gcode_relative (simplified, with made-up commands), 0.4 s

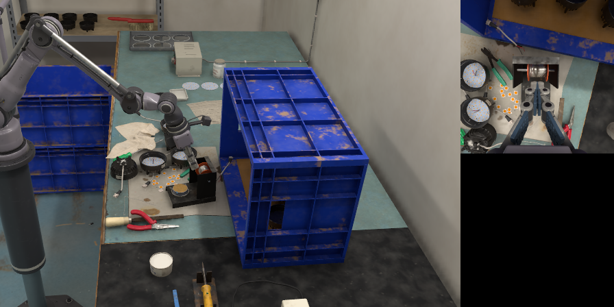R 572 -89 131, 33 6 -94, 18 -98 0, 0. Camera 436 -1447 1086, 15 82 -55, 99 -14 6

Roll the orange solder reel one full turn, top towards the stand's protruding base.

G91 G1 X-32.1 Y-6.7 Z61.0 A0.0 B0.0 C0.0 S40.0
